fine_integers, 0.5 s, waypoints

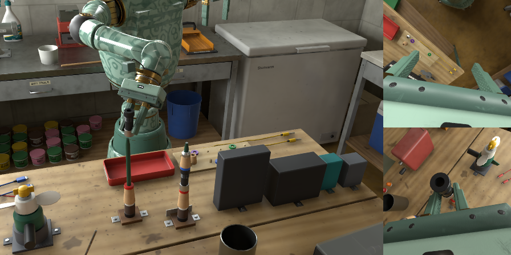R 591 -612 296, 19 -68 -71, -96 -28 0, 25. L 412 -19 430, 0 0 -100, 0 100 0, 110. Base. Camera 1258 -1224 827, -53 69 -50, 77 63 5
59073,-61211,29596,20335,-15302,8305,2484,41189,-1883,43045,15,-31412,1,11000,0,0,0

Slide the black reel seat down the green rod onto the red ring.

59011,-61776,29502,20286,-15276,8367,0,41179,-1804,43053,17,-31415,7,11000,2,14,1
